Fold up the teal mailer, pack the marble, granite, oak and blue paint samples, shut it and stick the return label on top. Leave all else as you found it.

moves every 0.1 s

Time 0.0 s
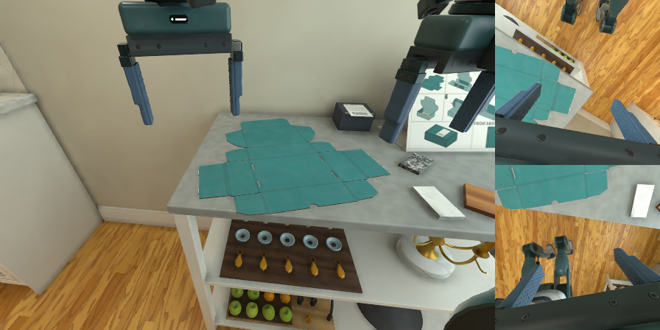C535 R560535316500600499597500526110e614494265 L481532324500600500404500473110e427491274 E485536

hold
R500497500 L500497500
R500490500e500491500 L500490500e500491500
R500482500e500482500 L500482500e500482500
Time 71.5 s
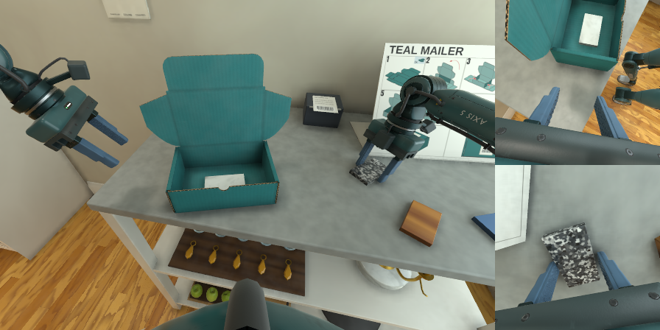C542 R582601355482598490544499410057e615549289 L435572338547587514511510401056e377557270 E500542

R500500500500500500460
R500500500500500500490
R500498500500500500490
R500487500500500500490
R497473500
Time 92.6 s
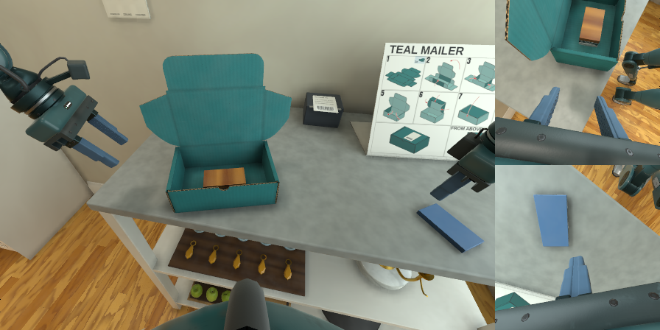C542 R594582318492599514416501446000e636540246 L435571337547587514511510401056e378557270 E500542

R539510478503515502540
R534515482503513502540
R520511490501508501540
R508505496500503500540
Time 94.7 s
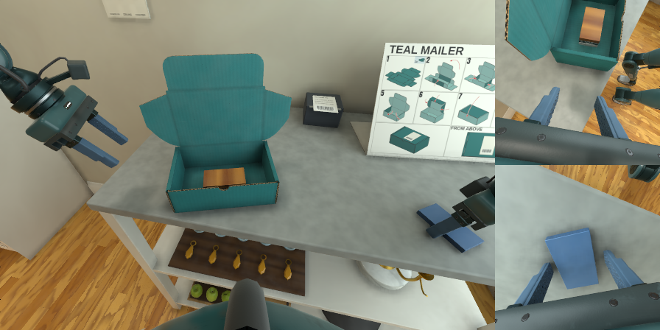C542 R605601314492598519406500465076e636539234 L435571338547587514511510401056e377557270 E500542

R500500500500500500460
R500500500500500500460
R500500500500500500460
R500500500500500500460
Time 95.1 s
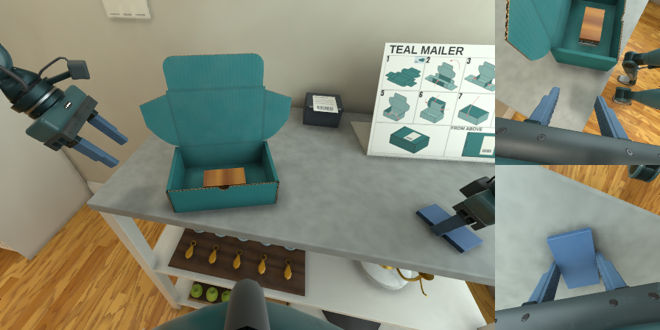C542 R605601314492598519406500465055e636539234 L435571338547587514511510401056e377557270 E500542

R500500500500500500490
R500500500500500500490
R500493500500500500490
R500480500
R491470503500497499500
R473469507499490499500
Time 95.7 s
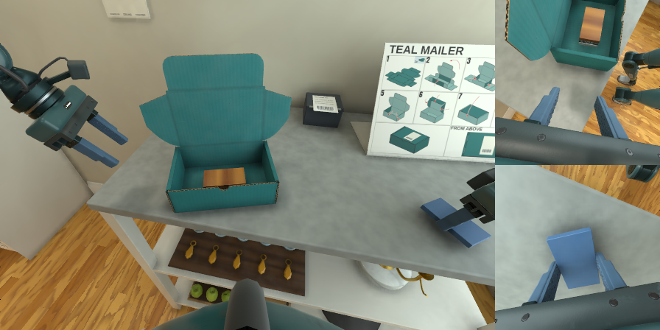C542 R604595314493598519407500464055e636539234 L435571338547587514511510401056e377557271 E500542

R458473512499485499500
R451478514499484499500
R449482514499483499500
R448485514499483499500e490502551
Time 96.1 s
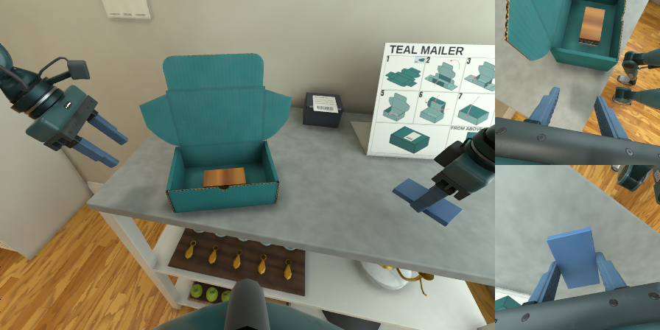C542 R586585319491598516418501443055e635542251 L435571338547587514511510401056e377557271 E500542

R448487515499483500500e486499551
R448489515499484500500
R447491514499484500500
R446491514499483500500
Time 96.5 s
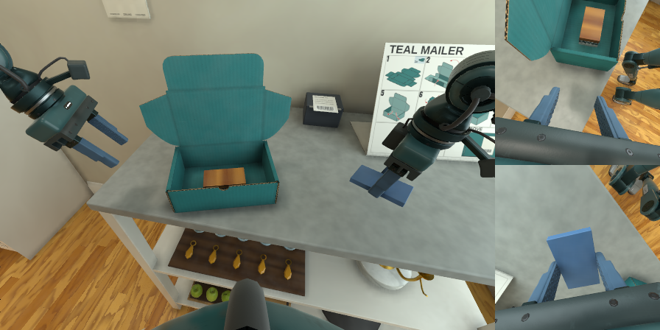C542 R564580325488599511433501425055e627542272 L435571337547587514511510401056e377557270 E500542

R447492514500483500500
R447493514500483501500
R447495514500484501500
R446495514500483501500e462495538
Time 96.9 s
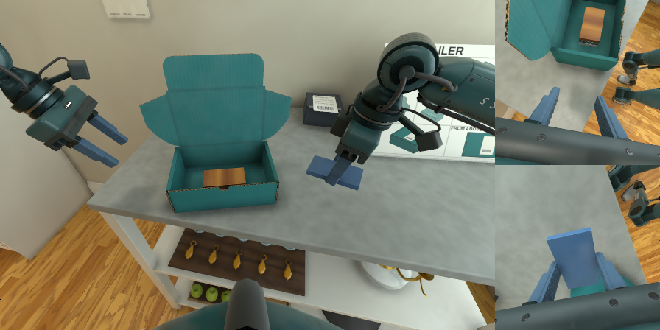C542 R542577330485599507453500412055e613542291 L435571338547587514511510401056e377557271 E500542

R446496513500483501500
R447496513500483501500
R447498513500484501500
R446498513501484501500
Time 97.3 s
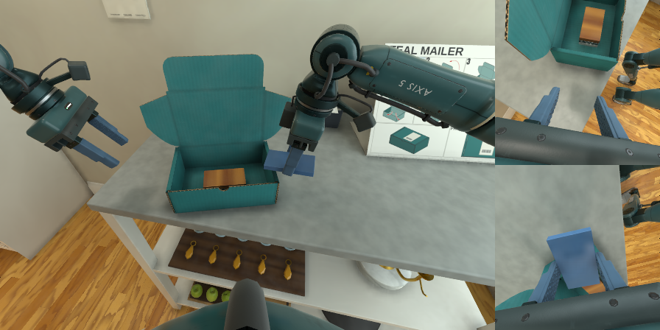C542 R520576336483599503476499403055e595540304 L435572338547587514511510401056e377557270 E500542

R445500512501483502500
R446501511501483502500
R447503510501484502500
R447505509501484502500
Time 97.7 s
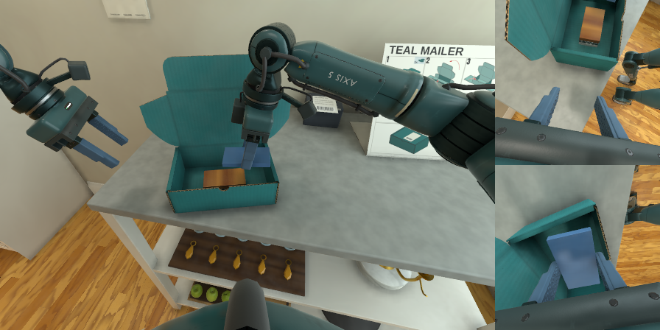C542 R497576340481598499500499400055e575540311 L435572337547587514511510401056e377557270 E500542

R458505506501487502500
R478503503
hold
hold
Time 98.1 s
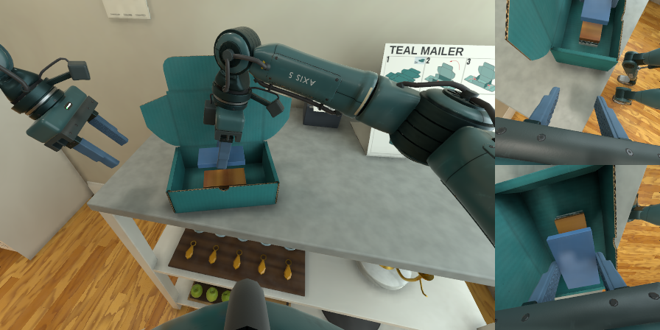C542 R486578342479598498512500401055e564540313 L435572338547587514511510401056e377557270 E500542

R501500500500500500500
hold
hold
R501500500
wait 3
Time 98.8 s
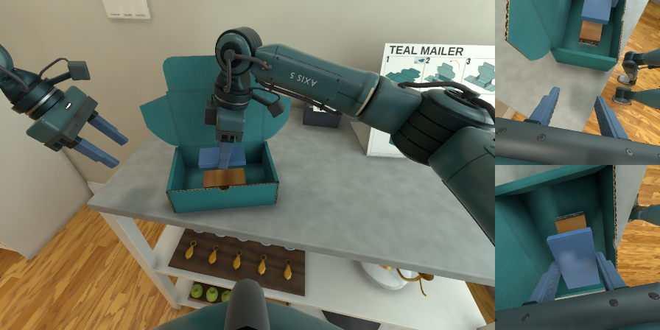C542 R486578342479598498512500401055e565540313 L435572338547587514511510401056e377557270 E500542

R500514500
R500528501500499500500
R500532501
R500527501
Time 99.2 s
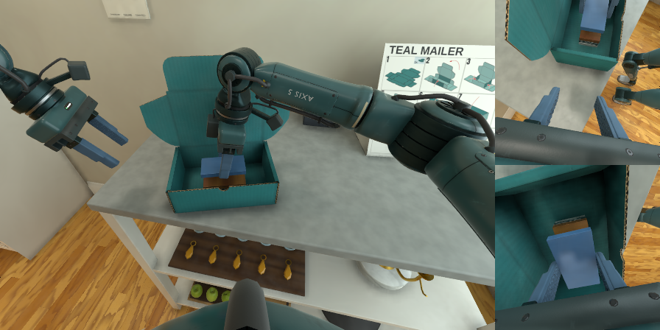C542 R486586342480598497512500401055e565544313 L435572337547587514511510401056e377557270 E500542

R500520500
R500516500
R500509500
hold
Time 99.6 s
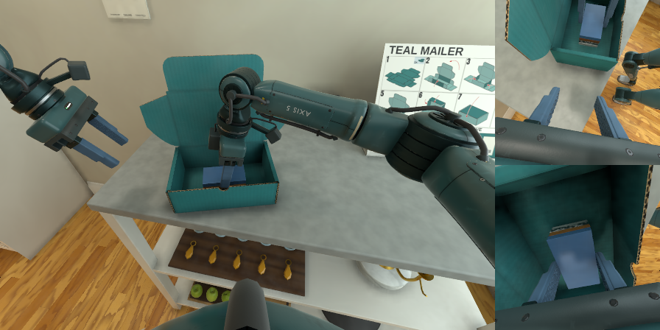C542 R486593342479598497512500401055e566548313 L435572338547587514511510401056e377557270 E500542

hold
R500502500500500500525 L499480510499500497484
R500499500 L499459520498500494500
R500480500 L501448525497500492500
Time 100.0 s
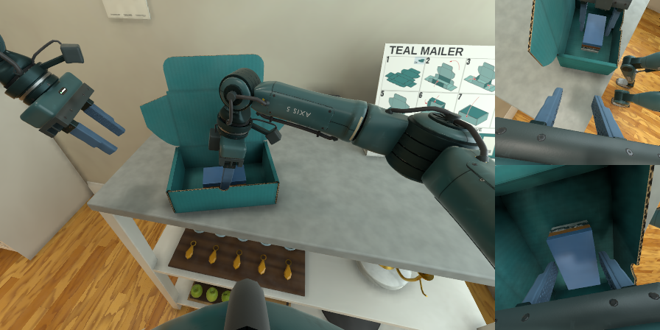C542 R486593342479598497512500401070e566548313 L434563342551585513511509401042e380556276 E500542

R502459499 L504451525497500492500e520478533
R512453494501500504500 L509454527497500492500e522473532
R524459490502499507500 L517461529497500492500e523471529
R537465489503499510500 L531484527496500492500e521483522
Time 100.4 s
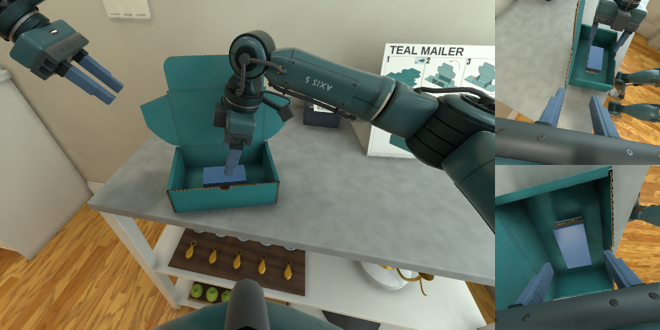C542 R491576340474597499513502401080e573541312 L438545353561579509512502401040e389545289 E500542

R541469490503499511500 L537506523497500492500
R546473493503499512500 L526513514
R547476498503498511500 L510505505
R549479504503498511500 L501501500
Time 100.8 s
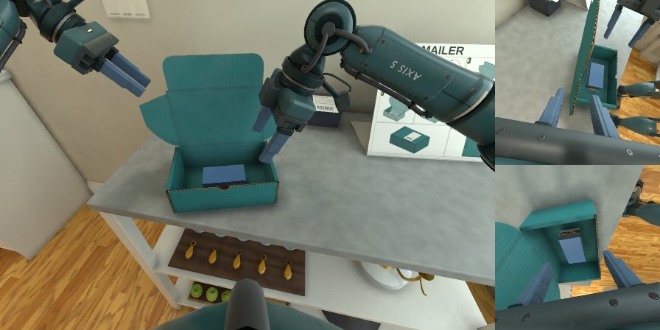C542 R509564337459591503513510401080e595542304 L448546359566575507511499401040e395545294 E500542

R549483510503498511500 L500500500
R549489518503499512500
R548492524504499512500
R544496531504499511500
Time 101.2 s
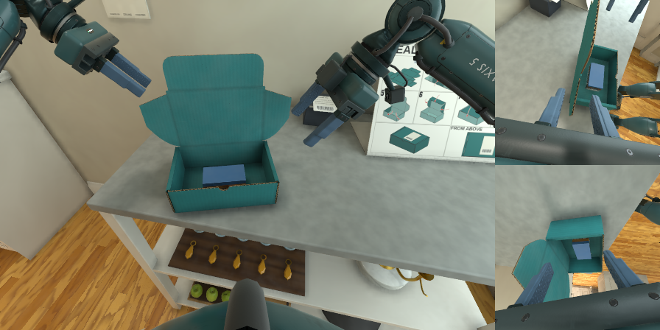C542 R529558344444582507513517402080e610546294 L448546359566575507512499401040e394545294 E500542

R539500537504499511500
R530503544503499510500
R522505549503499508500
R507505551
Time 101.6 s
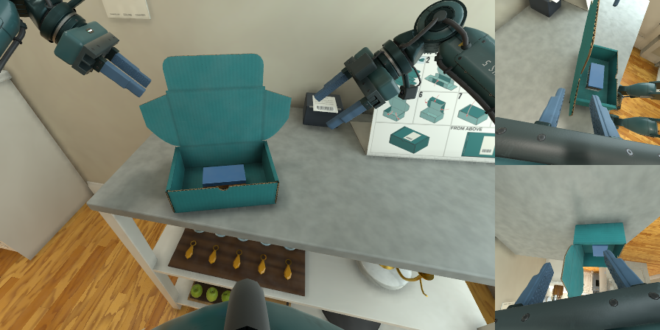C542 R543559362432573509512523403080e609549294 L448546359566575507512499401040e394545294 E500542

R492504551501500501500
R474499545
R462496539
R453490530
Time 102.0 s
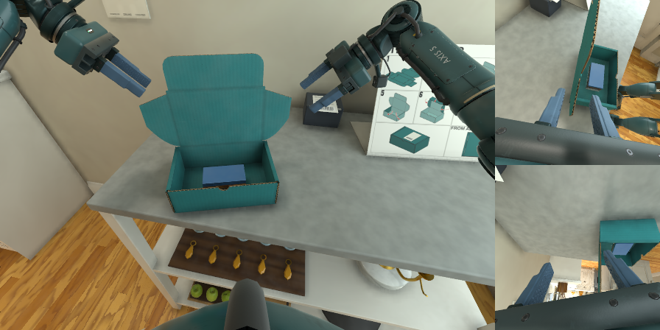C542 R535559381431572509512524404080e590543306 L448546359566575507512499401040e394545294 E500542

R453489522
R468491512
hold
R498499501
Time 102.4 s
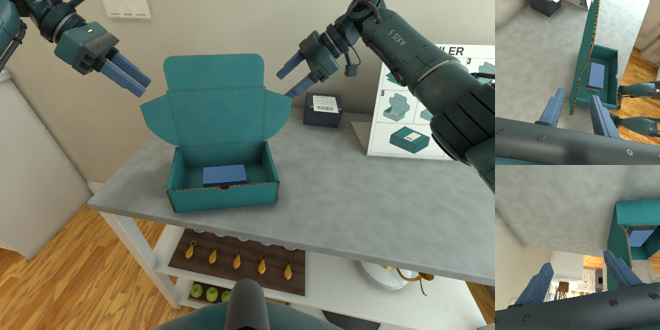C542 R522556386431572510512524404080e577538311 L448546359566575507512499401040e395545294 E500542

hold
hold
hold
hold
hold
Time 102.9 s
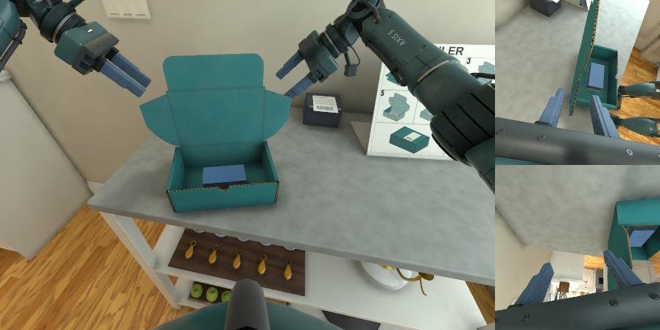C542 R522556386431572510511525404080e577538311 L448546359566575507512499401040e394545294 E500542

hold
R498505495497500500460 L510512501
R496509490494500499500 L520523503
R495512487493500499500 L526531504
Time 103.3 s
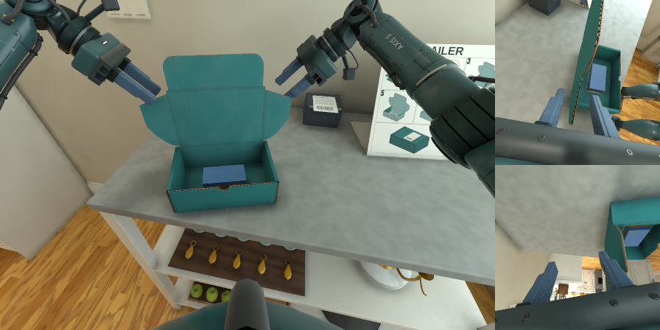C542 R521558384432573506511519403061e577539311 L453552360566575507512499401040e395547294 E500542

R495511487493500499500 L527530503
R495511486493500499500 L525529502
R495510487493500500500 L522524502
R497506492496500500500 L513514501
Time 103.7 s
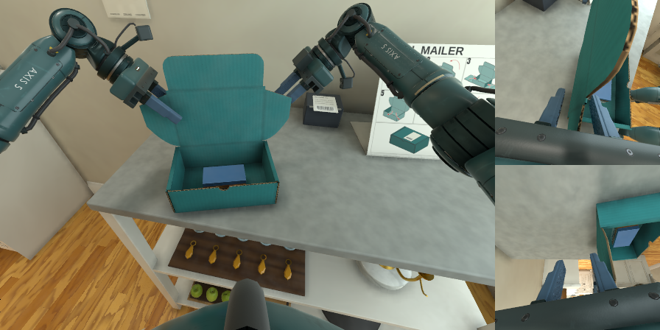C542 R519562378433574499512510401040e579542310 L463563361566575507511499401040e398553295 E500542

L504505501
R500500500 L500500500500499499500
hold
L500500500500500500500
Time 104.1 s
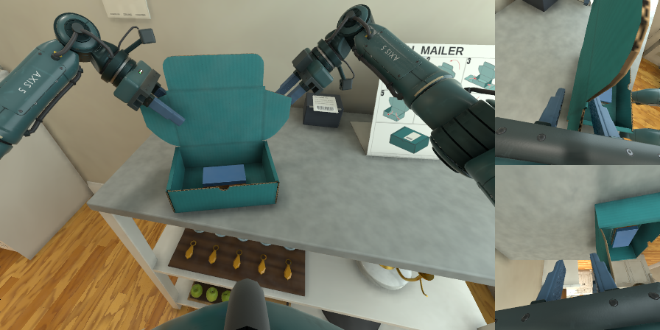C542 R519563378433574499512510401040e579543310 L464564361567574507512499401040e398554295 E500542

L499500500500500500460
hold
L500500500500500500500
hold
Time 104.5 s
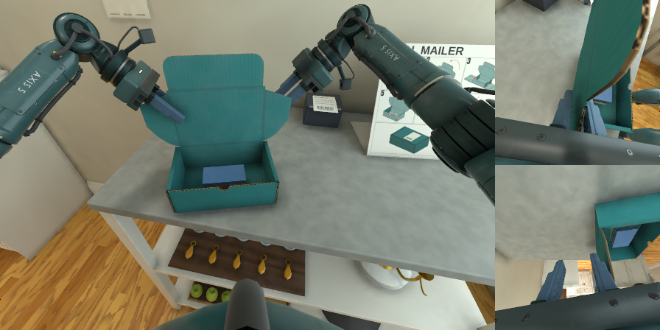C542 R519563378433574499512510401040e579543310 L463564361567574507512499401013e398554295 E500542

hold
hold
R500500498499500500500
R500500486494500499500
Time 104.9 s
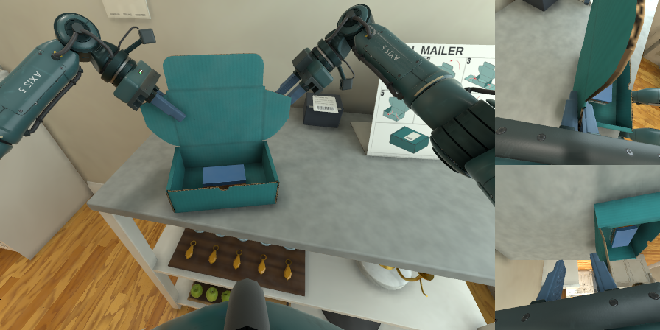C542 R519563378433574498512508401040e579543310 L463564361567574507512499401002e398554295 E500542

R499500475490500499500
R492500472492500499500
R484499475
R475499480
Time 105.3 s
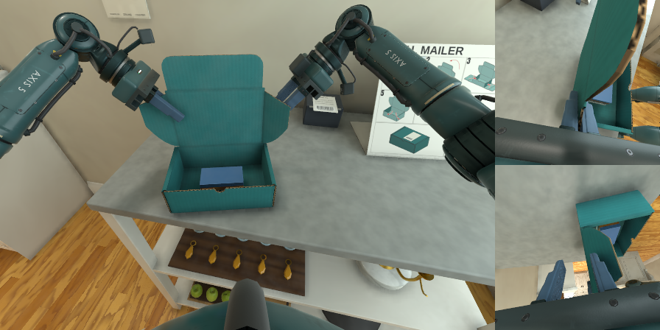C542 R515563367434575492512499401040e584545309 L463564361567574506510499401002e398554295 E500542

R470499486
R468499494
R472500500
R482500502
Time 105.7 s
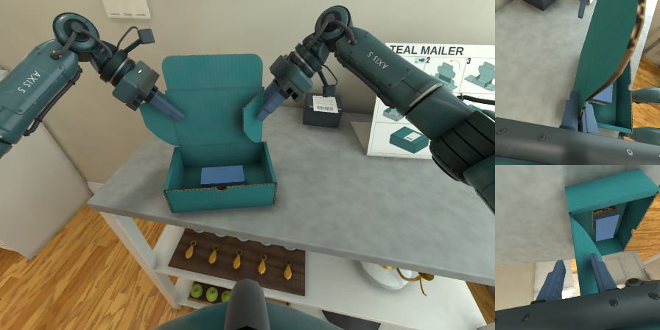C542 R505563365434575491512499401040e581546310 L463564361567574507511499401002e398554295 E500542

R492500501
hold
hold
R499500501500500501460
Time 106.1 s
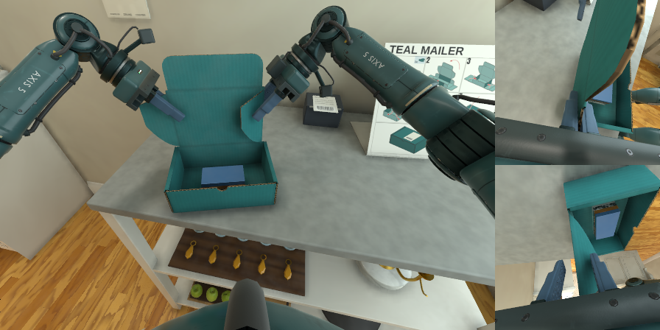C542 R504563365434575491512499401040e579546310 L463564361567574507512499401002e398554295 E500542

hold
hold
hold
hold
